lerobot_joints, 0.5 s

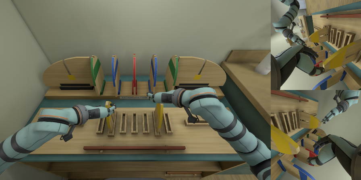R joints 29 38 -25 131 62 -76 -29, 461 -96 252, 79 2 -62, -3 100 -1, 36, tips 13 15 104, 18 63 105, 3 63 105. L joints 20 51 -28 141 53 -65 -24, 412 128 230, 80 0 -60, 0 100 1, 37, tips 13 -15 104, 18 -64 105, 3 -64 105. Torso joints 282. Base. Head 0 42. Camera 120 0 650, 68 0 -73, 0 -100 0
{"right_j1.pos": 29.1, "right_j2.pos": 38.0, "right_j3.pos": -24.8, "right_j4.pos": 130.9, "right_j5.pos": 62.1, "right_j6.pos": -76.3, "right_j7.pos": -28.9, "right_grip.pos": 45, "right_thumb_x.pos": 13.0, "right_thumb_y.pos": 14.5, "right_thumb_z.pos": 104.4, "right_index_x.pos": 18.0, "right_index_y.pos": 63.3, "right_index_z.pos": 104.9, "right_middle_x.pos": 3.4, "right_middle_y.pos": 63.3, "right_middle_z.pos": 104.9, "left_j1.pos": 20.0, "left_j2.pos": 50.8, "left_j3.pos": -28.0, "left_j4.pos": 140.7, "left_j5.pos": 52.6, "left_j6.pos": -65.0, "left_j7.pos": -23.9, "left_grip.pos": 45, "left_thumb_x.pos": 12.7, "left_thumb_y.pos": -14.8, "left_thumb_z.pos": 104.4, "left_index_x.pos": 18.0, "left_index_y.pos": -63.9, "left_index_z.pos": 105.0, "left_middle_x.pos": 3.0, "left_middle_y.pos": -64.0, "left_middle_z.pos": 105.4, "t1.pos": 282.0, "forward.pos": 0.0, "left.pos": 0.0, "turn_left.pos": 0.0, "pan.pos": 0.1, "tilt.pos": 42.1}

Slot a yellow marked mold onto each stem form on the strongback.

{"right_j1.pos": 16.8, "right_j2.pos": 40.1, "right_j3.pos": -22.9, "right_j4.pos": 139.8, "right_j5.pos": 56.2, "right_j6.pos": -72.9, "right_j7.pos": -30.8, "right_grip.pos": 45, "right_thumb_x.pos": 13.1, "right_thumb_y.pos": 14.2, "right_thumb_z.pos": 104.3, "right_index_x.pos": 18.2, "right_index_y.pos": 63.9, "right_index_z.pos": 105.5, "right_middle_x.pos": 3.8, "right_middle_y.pos": 63.1, "right_middle_z.pos": 104.9, "left_j1.pos": 20.1, "left_j2.pos": 50.8, "left_j3.pos": -28.0, "left_j4.pos": 140.5, "left_j5.pos": 52.7, "left_j6.pos": -65.0, "left_j7.pos": -23.9, "left_grip.pos": 46, "left_thumb_x.pos": 13.2, "left_thumb_y.pos": -13.9, "left_thumb_z.pos": 104.0, "left_index_x.pos": 18.1, "left_index_y.pos": -64.1, "left_index_z.pos": 105.0, "left_middle_x.pos": 3.0, "left_middle_y.pos": -64.0, "left_middle_z.pos": 105.4, "t1.pos": 282.1, "forward.pos": -0.1, "left.pos": -0.1, "turn_left.pos": 0.0, "pan.pos": 0.2, "tilt.pos": 42.1}
